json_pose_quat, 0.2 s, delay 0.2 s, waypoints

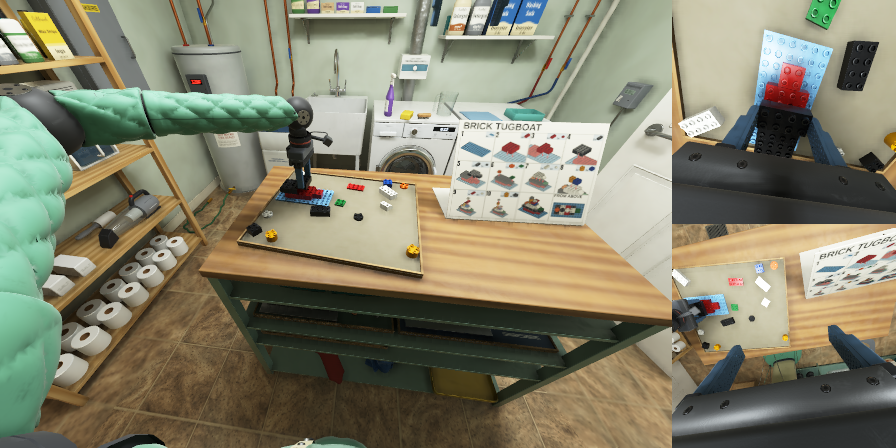R 787 -208 488, 0 0 -100, 0 -100 0, 110. L 820 169 82, 0 0 -100, -99 13 0, 62. Camera 148 7 470, 75 6 -65, 8 -100 0
{"right": {"position": [0.787, -0.208, 0.488], "rotation": [0.001, 1.000, 0.000, -0.001], "gripper": 0.110}, "left": {"position": [0.820, 0.169, 0.082], "rotation": [0.001, 0.658, -0.753, -0.002], "gripper": 0.062}}

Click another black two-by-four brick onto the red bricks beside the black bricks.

{"right": {"position": [0.787, -0.208, 0.487]}, "left": {"position": [0.821, 0.171, 0.066], "rotation": [0.000, 0.657, -0.754, -0.001], "gripper": 0.053}}
